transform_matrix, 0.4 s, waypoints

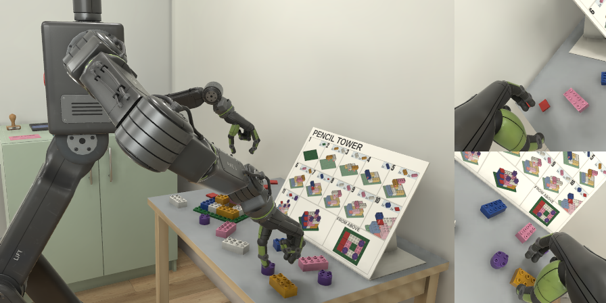R 412 -301 60, 0 1 -100, 97 24 0, 46, tips 15 16 124, 23 77 125, 7 78 125, -10 40 66, -21 39 60. L 502 316 145, 1 0 -100, -99 10 -1, 46, tips 15 -16 124, 24 -78 125, 6 -77 125, -10 -40 66, -22 -39 59. Base. Camera 68 -1175 549, 24 94 -26, 97 -24 3
right matrix: -0.242 0.970 -0.001 0.412 0.970 0.242 0.007 -0.301 0.007 0.001 -1.000 0.060; gripper: 0.046; thumb: 0.015 0.016 0.124; index: 0.023 0.077 0.125; middle: 0.007 0.078 0.125; ring: -0.010 0.040 0.066; little: -0.021 0.039 0.060
left matrix: -0.100 -0.995 0.008 0.502 -0.995 0.100 0.001 0.316 -0.002 -0.007 -1.000 0.145; gripper: 0.046; thumb: 0.015 -0.016 0.124; index: 0.024 -0.078 0.125; middle: 0.006 -0.077 0.125; ring: -0.010 -0.040 0.066; little: -0.022 -0.039 0.059
base: 0.000 0.000 0.000

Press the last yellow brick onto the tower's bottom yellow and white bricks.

right matrix: -0.216 0.976 -0.002 0.412 0.976 0.216 0.008 -0.330 0.008 0.000 -1.000 0.057; ring: -0.010 0.040 0.067; little: -0.021 0.040 0.059
left matrix: -0.100 -0.995 0.007 0.502 -0.995 0.100 0.001 0.316 -0.002 -0.007 -1.000 0.144; index: 0.024 -0.077 0.125; middle: 0.006 -0.078 0.125
